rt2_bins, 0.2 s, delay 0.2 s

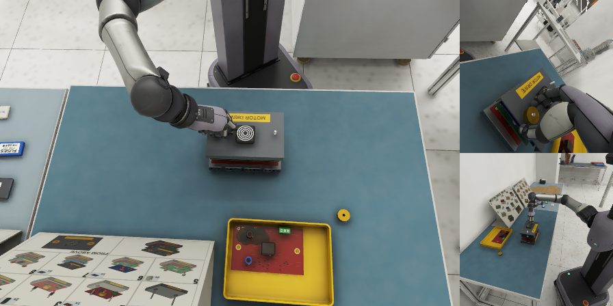R 407 -380 119, -1 -1 -100, 43 90 -1, 32, tips 12 17 104, 20 62 105, 5 61 105, -8 34 55. Base. Camera 711 -471 775, -34 13 -93, 47 88 -5

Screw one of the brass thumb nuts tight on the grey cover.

0 129 128 128 129 128 168 151 128 128 128 128 128 128 128 128 128 128 128 128 128 128 128
